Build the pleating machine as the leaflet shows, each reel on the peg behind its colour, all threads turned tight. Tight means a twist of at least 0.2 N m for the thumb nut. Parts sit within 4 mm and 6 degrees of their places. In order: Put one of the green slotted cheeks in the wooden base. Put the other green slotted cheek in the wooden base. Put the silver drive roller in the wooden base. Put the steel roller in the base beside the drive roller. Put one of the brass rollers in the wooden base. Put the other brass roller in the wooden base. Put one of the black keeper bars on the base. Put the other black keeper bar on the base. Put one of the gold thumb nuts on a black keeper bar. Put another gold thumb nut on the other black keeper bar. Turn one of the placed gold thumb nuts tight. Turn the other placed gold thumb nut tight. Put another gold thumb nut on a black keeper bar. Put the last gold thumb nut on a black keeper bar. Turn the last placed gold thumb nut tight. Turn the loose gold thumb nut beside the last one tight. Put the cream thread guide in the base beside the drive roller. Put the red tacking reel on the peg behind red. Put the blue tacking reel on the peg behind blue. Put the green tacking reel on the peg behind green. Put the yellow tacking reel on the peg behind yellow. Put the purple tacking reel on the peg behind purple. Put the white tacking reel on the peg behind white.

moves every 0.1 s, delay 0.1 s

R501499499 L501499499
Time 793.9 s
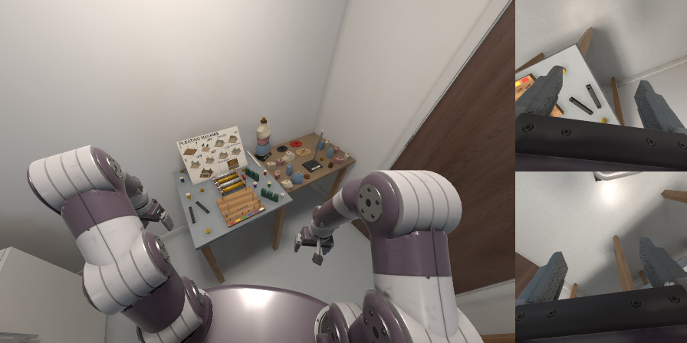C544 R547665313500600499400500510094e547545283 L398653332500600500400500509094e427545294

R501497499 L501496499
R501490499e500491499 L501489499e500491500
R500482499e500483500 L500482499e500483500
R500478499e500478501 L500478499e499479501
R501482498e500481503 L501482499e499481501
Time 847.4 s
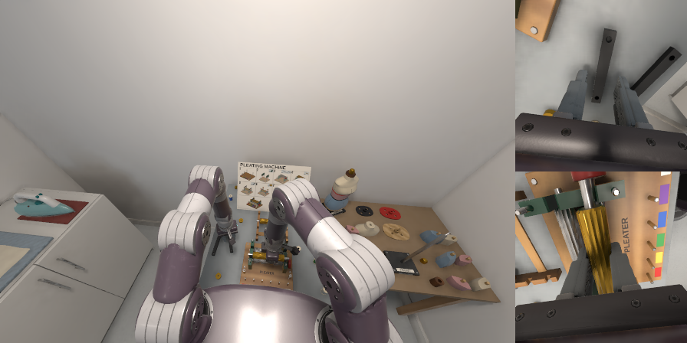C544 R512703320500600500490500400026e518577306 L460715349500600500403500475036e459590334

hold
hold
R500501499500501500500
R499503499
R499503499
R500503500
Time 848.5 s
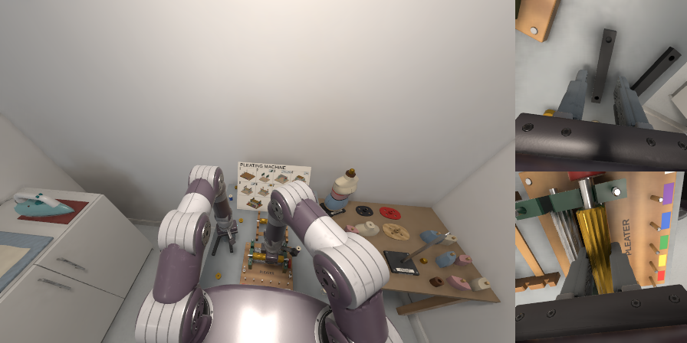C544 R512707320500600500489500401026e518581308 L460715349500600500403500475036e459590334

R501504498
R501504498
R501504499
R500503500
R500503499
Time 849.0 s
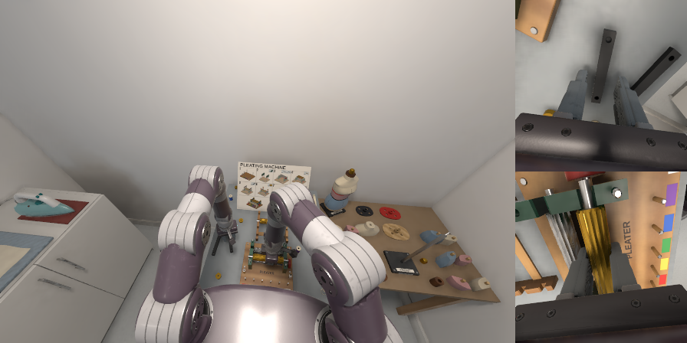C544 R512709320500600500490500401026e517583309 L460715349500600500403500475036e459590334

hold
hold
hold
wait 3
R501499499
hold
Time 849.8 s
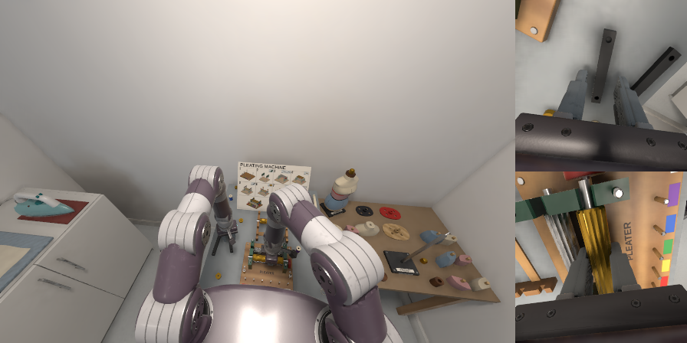C544 R512711320500600500489500401026e517584309 L460715349500600500403500475036e459590334

hold
R501500499500500500510
R501500499500500500507
hold
hold
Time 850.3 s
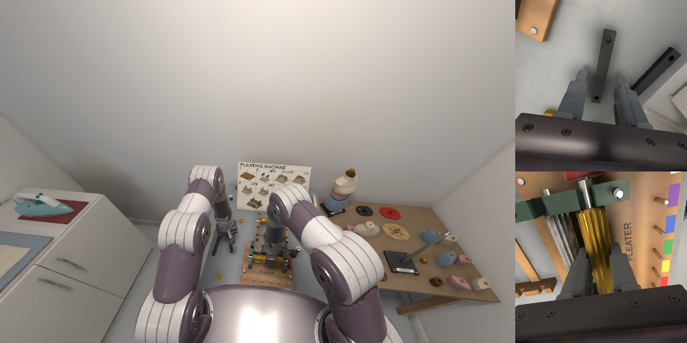C544 R512711320501600500490500401026e517585309 L460715349500600500403500475036e459590334

hold
hold
R500498498
R500492498
R500485499
R501479502
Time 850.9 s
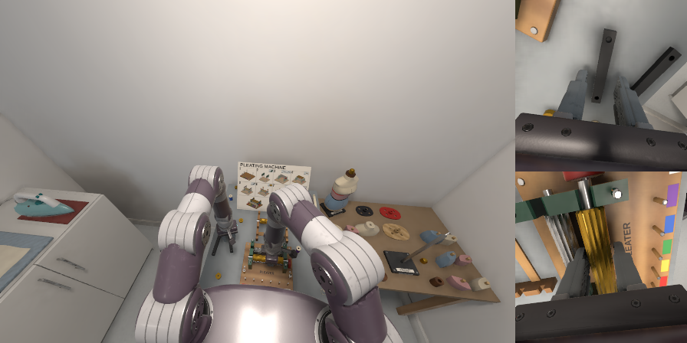C544 R512710320500600500490500401033e517584309 L460715349500600500403500475036e459590334

R502477507
R504481520
R506488533500500500503
R509495545
R510501552501499500500
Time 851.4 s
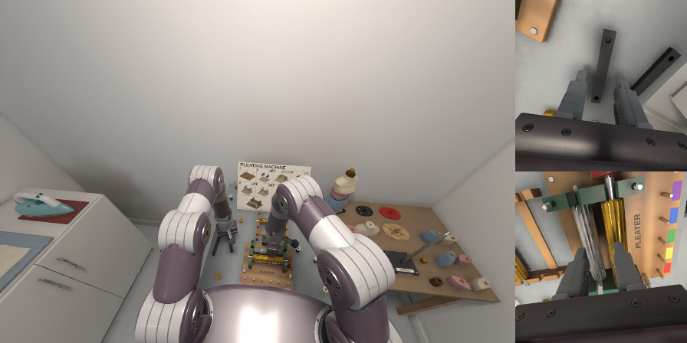C544 R514700328500600500490500401036e521576309 L460715350500600500403500475036e459590334

R510505555
R510507554
R510509554
R510510552501499499500
R508510545
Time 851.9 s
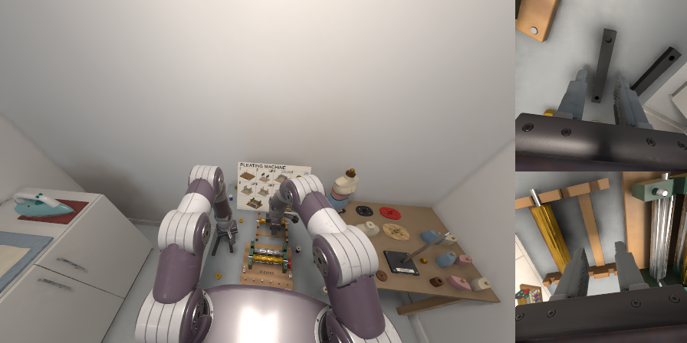C544 R518703356500600500490500400036e528587320 L460715349500600500403500475036e459590334

R507510537
R505509524501500500500
R503508514
R501504506
hold
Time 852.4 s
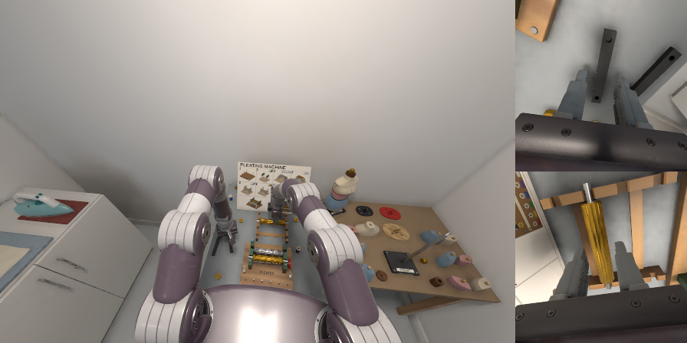C544 R521708373500600499491499400036e531601325 L460715349500600500403500475036e458590334

hold
hold
R500509499
R499518499
R499525499
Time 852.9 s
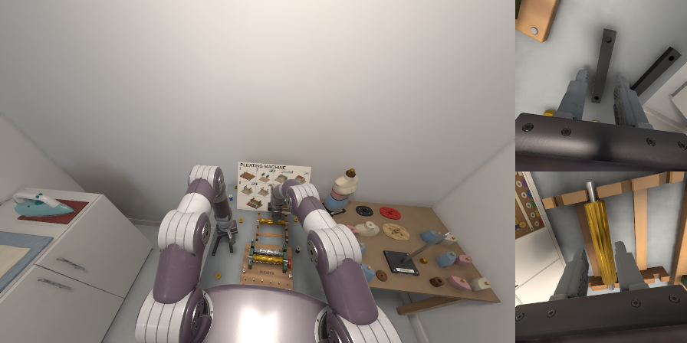C544 R521710374501600500491500400036e531603326 L460715349500600500403500475036e459590334

R500525499
R500520498
R500512499501500500477
R500505499
hold
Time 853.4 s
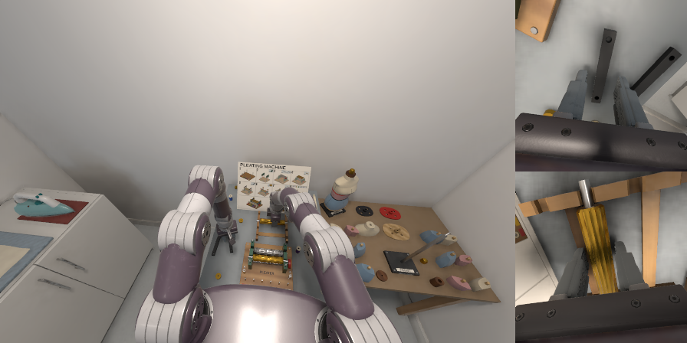C544 R521721374501600500491500400026e530614326 L460715349500600500403500475036e458590334

hold
R501499499
R501494499
R500486499
R499472495
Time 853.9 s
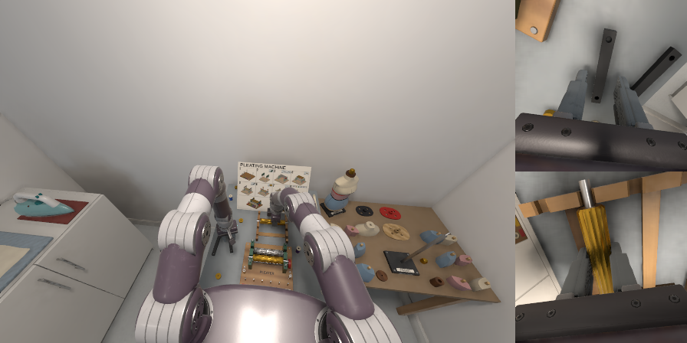C544 R521720374501600500491500400026e530613326 L460715349500600500403500475036e458590334

R498461487
R495457473
R493459459
R492466448499501500500
R490473442
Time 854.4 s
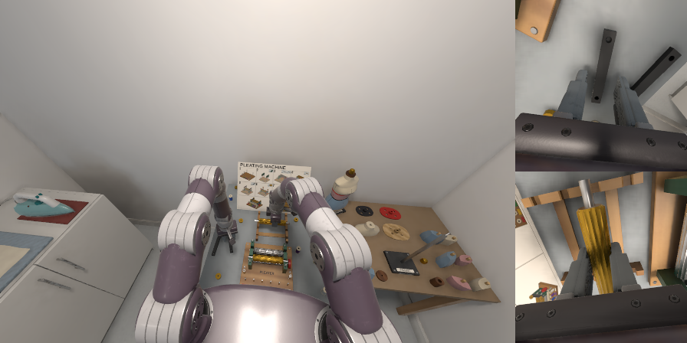C544 R519702361501600502491502400026e529591321 L460715349500600500403500475036e458590334

R490481440
R491489443
R493501452499501501500
R495512465
R497517479
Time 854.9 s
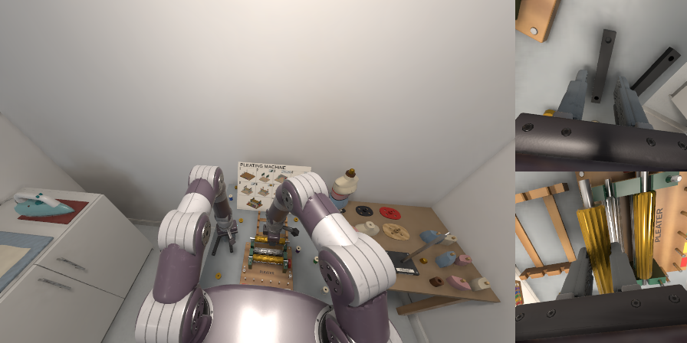C544 R514697335500600501490501401026e524575310 L460715349500600500403500475036e459590334

R499515490499500500500
R500508497
hold
R500498498
R500498498
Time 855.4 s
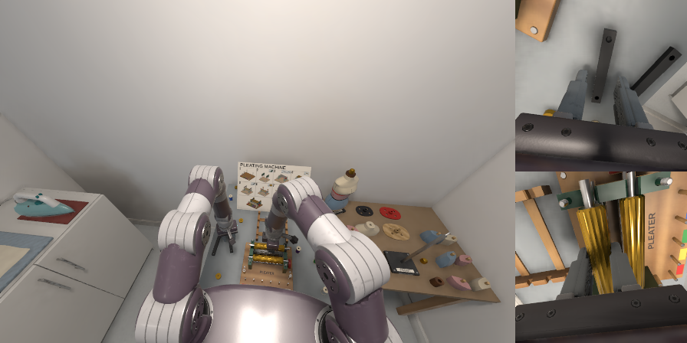C544 R514703331500600500490500401026e521579310 L460715349500600500403500475036e459590334

hold
R499501499
R499503499
R499503498
R500503498
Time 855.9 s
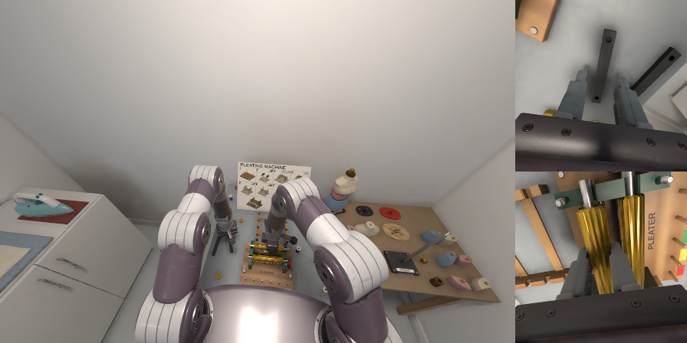C544 R513704331501600500490500401026e521580311 L460715349500600500403500475036e459590334

R500503499
R500503499
R500503499
R501503499
R501503499
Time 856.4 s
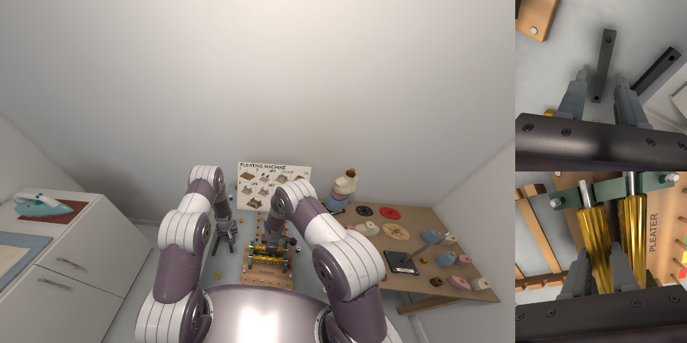C544 R513707330501600500490500401026e520583311 L460715349500600500403500475036e459590334

R501503499
R500503499
R500503499
R500503499
R501503499
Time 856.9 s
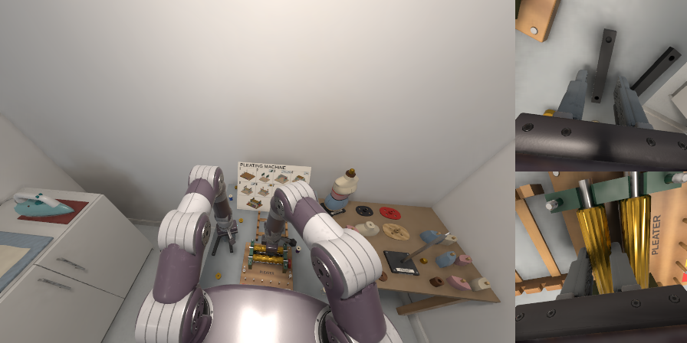C544 R513710331500600500490500401026e520585312 L460715349500600500403500475036e459590334

hold
R500498498
hold
hold
R501498499
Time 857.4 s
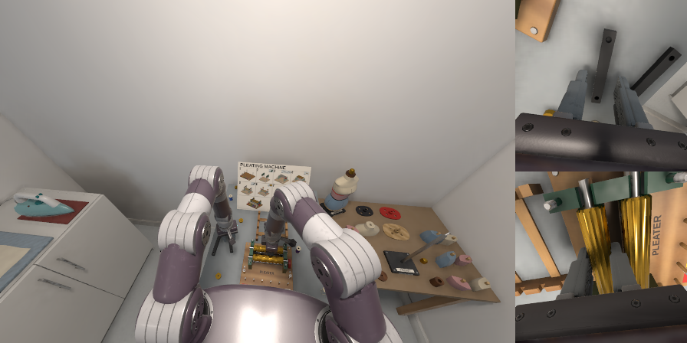C544 R513710330501600500490500401026e520586312 L460715349500600500403500475036e458590334

hold
hold
R500499499500500500510 L500506499
R500499499500500500507 L500513499
L500518499
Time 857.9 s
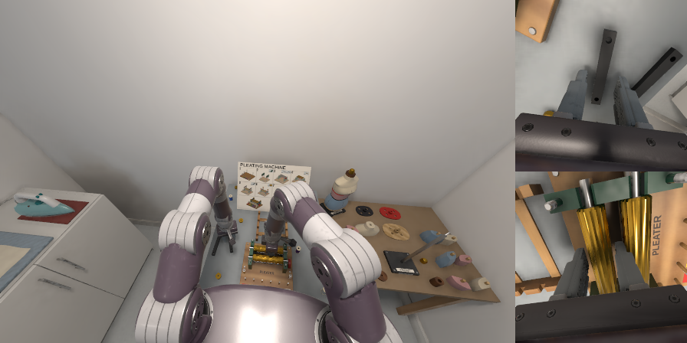C544 R513710331500600500490500401037e520586312 L460716349500600500403500475036e458591334

R501498499 L500518499
R501492499 L500514499
R501484499 L500508499500500500470
R504480504501502500500 L500503499
R510480510500505500500 L500500499
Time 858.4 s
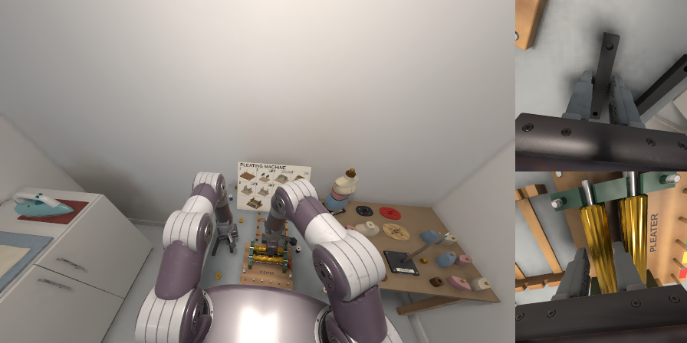C544 R513706331500600500489500401033e521583311 L460724349500600500403500475015e459599336

R519481522500512501500
R528482534500519501513 L500498499
R535485542500525500500 L501491500
R538486545500529500500 L502481499
R540486547500532500500 L506466497500502500500
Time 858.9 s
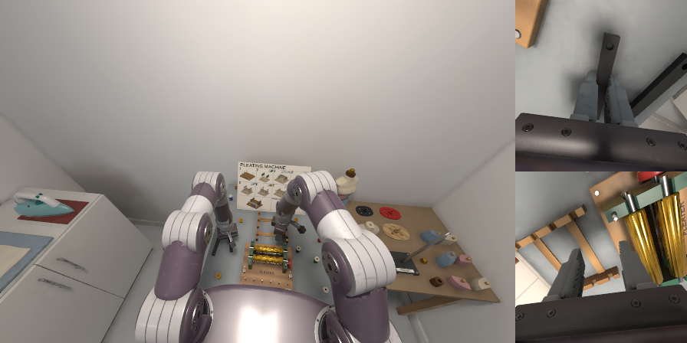C544 R526697347499600500460500409046e531577314 L460722350500600500403500475015e458598336

R540486546500533499500 L512455495500504500500
R540487546500532499500 L522452491500506500500
R539489545501530499500 L532455487500506500500
R534492540501525499500 L543464484499507500500
R529495534501520499500 L552471481499508500500
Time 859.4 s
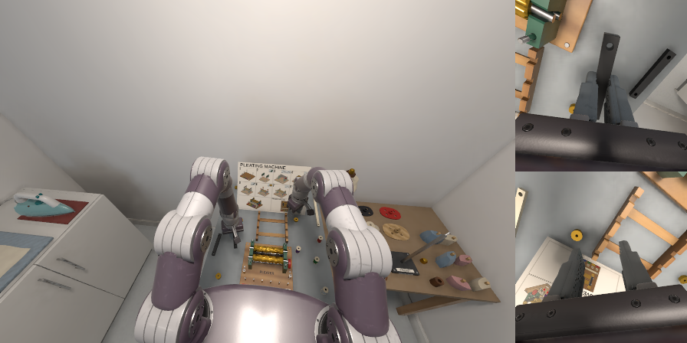C544 R546691371499600500417499444046e545582321 L470700345500600501402500483015e465578329

R521499524501513500500 L557480479499509500500
R513502515501507500500 L558486479500508500500
R505502507 L560490478500509499500
R501501501 L560491478499509499500
L560493477499508499500
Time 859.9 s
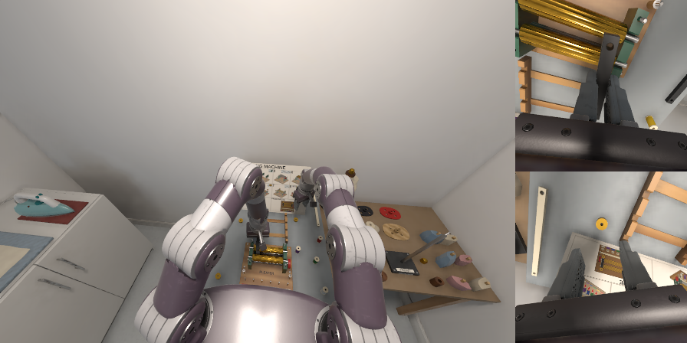C544 R553691380499600500409499459046e550590325 L500692335499600501400499498015e486569316

L559496478500507499500
L553501480500506499500
L543506484499504499500
L528511489499503499500
L515512494500502499500
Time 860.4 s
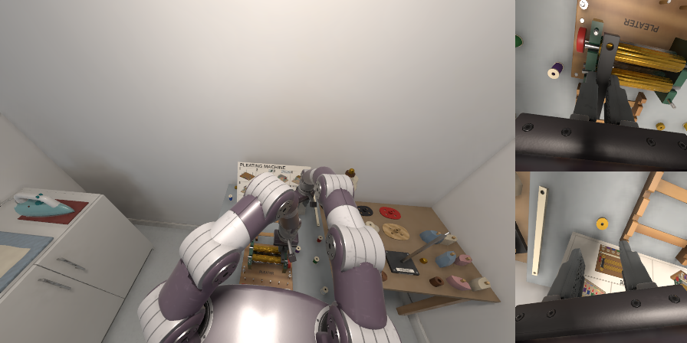C544 R553691381500600500409500459046e550591326 L526692326499600500400499509015e502572305

hold
L501502499
hold
hold
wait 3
R498498500
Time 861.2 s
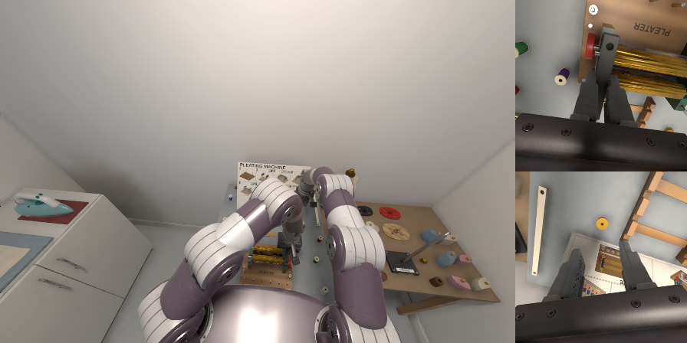C544 R553691381500600500409500459046e550591326 L529695325500600500400500510015e505576305

hold
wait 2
L499500499
L499502498
L499504498
L499505498
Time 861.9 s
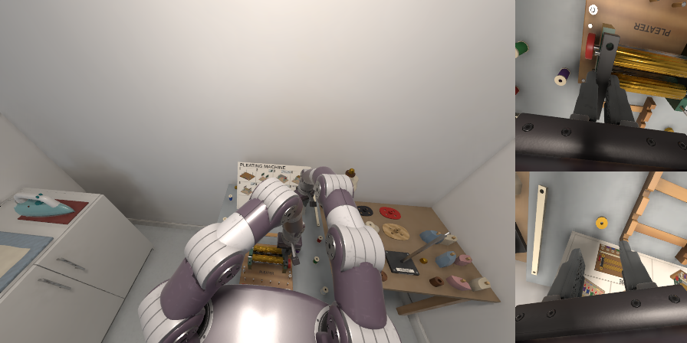C544 R553691381500600500409500459046e550591326 L529696325500600500400500510015e506576305

L499505499
L499505499
L499504499
L500504499
L500504499
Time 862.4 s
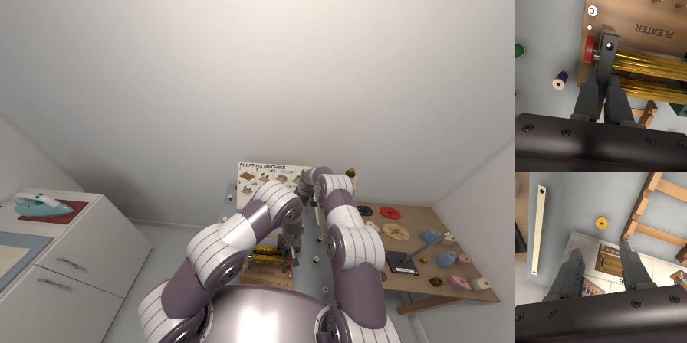C544 R553691381500600500409500459046e550591326 L529699324500600500400500510015e506578305

L499505499
L499505499
L499504500
L499504500
L499504499
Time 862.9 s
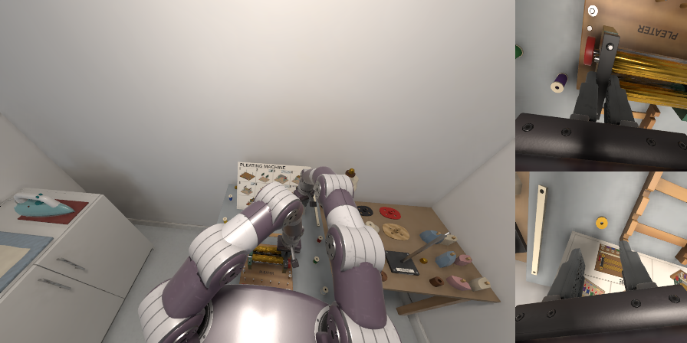C544 R553691381500600500409500459046e550591326 L529702325500600500400500510015e507581306

L499505499
L499505499
L499503499
hold
hold
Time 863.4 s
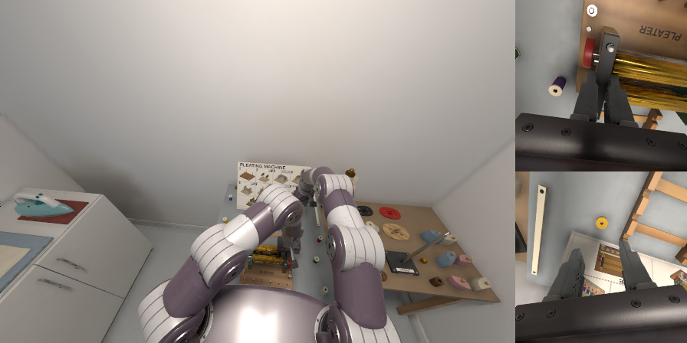C544 R553691381500600500409500459046e550591326 L529704325500600500400500510015e508583307

L499500499501500500511
hold
L499500499
hold
R499503498
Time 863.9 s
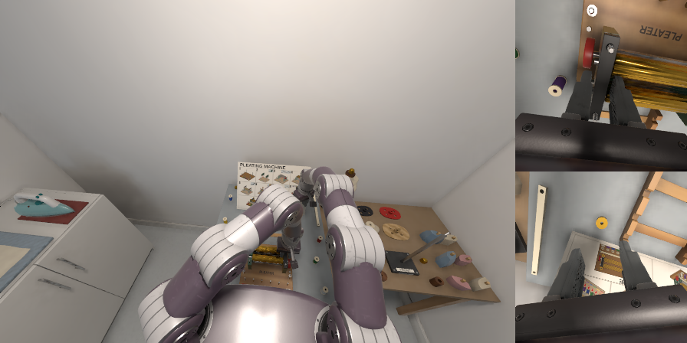C544 R553691381500600500409500459046e550591326 L529704325500600500400500510026e508583306

R499510498
R499521499 L499495499
R499533499 L498489500
R499539499 L492485502
R499539499 L480485504
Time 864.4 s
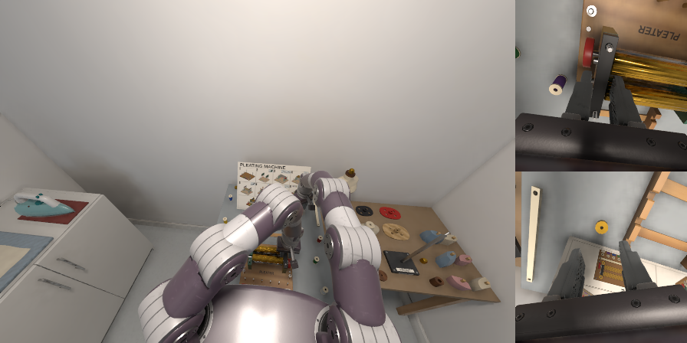C544 R553700381500600500409499459046e550598327 L529702325500600501400500510026e507582306

R499532499 L466486507
R499522499 L453487510
R499512500 L445489512500501500510
L441491513
R499500499 L441492512
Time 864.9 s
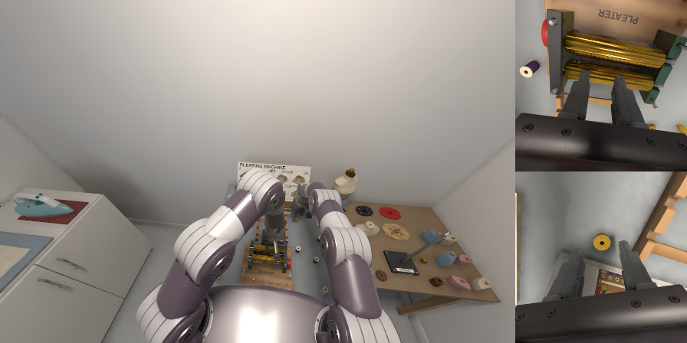C544 R553715380499600500409499459046e550611329 L510696329501600501401501511036e495573311

L440492513500501501500
L440492513
L441492514500501501500
L441494514500501500500
L441496513500501500500
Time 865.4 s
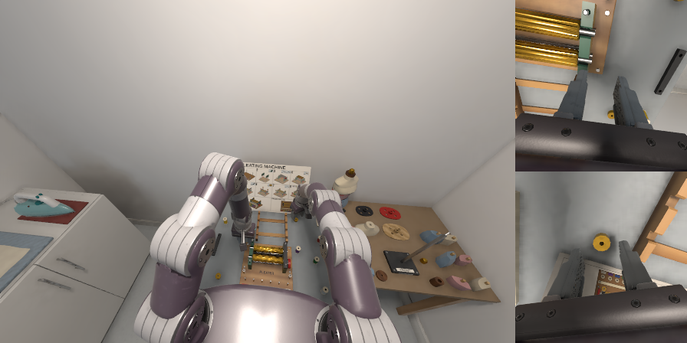C544 R553715380500600500409500459046e550611328 L479692337501600500401501512036e473567319

L442502513500501501500
L446510512
L453521510500501501500
L462531508
L473538505
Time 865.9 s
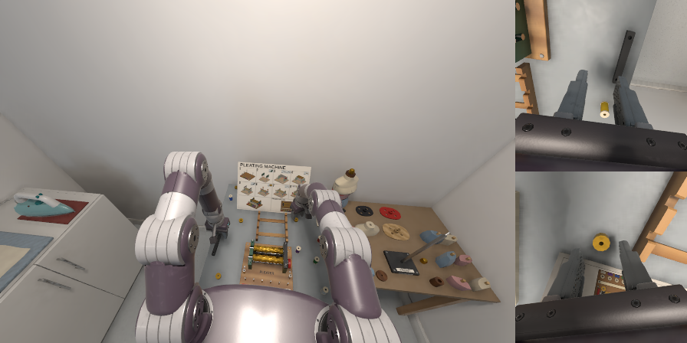C544 R553715380500600500409500459046e550611329 L451695344501600500401501514036e451571325

L483540503
L492534501501501501500
L497525499
L499515499
hold
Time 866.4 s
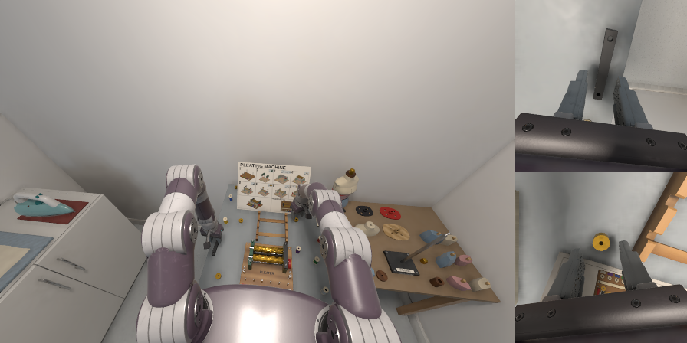C544 R553715380500600500409500459046e551611328 L443713345500600500401500515036e444588331

hold
L500499499
hold
hold
hold
R501499499
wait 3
L499506500
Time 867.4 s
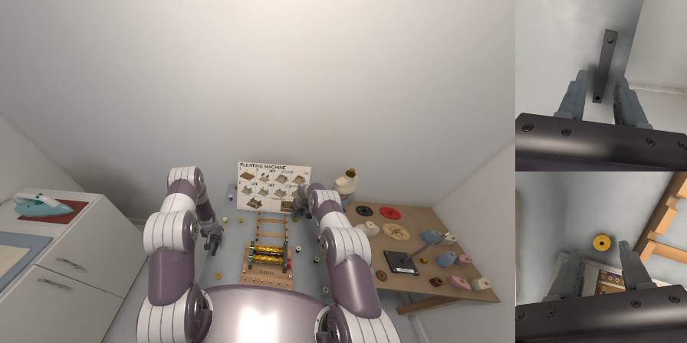C544 R554715380500600500409500459046e551611328 L443715345500600500401500515036e444589332

L498514501
L498519500
L499519500
L500514499
L501508499500500500471
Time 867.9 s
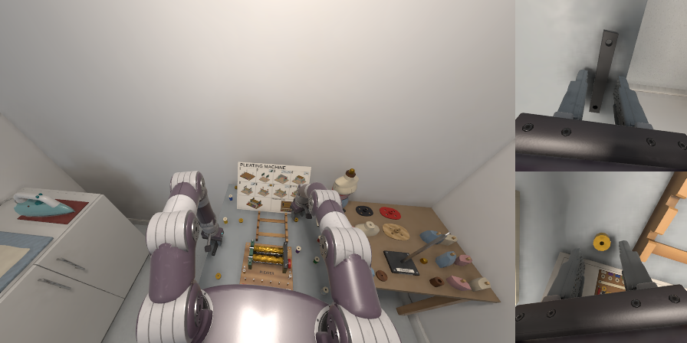C544 R554715380500600500409500459046e551611328 L442721346500600500401500515036e443597334

L501503499
hold
hold
L500498499
L501492499
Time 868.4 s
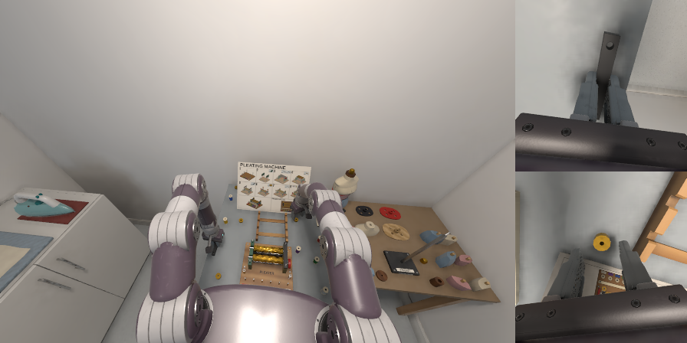C544 R554715380500600500409500459046e551611328 L442725346500600500401500515015e443599334

L503483498
L511472495
L520464491500499500500
L532462487
L542466484500499500500
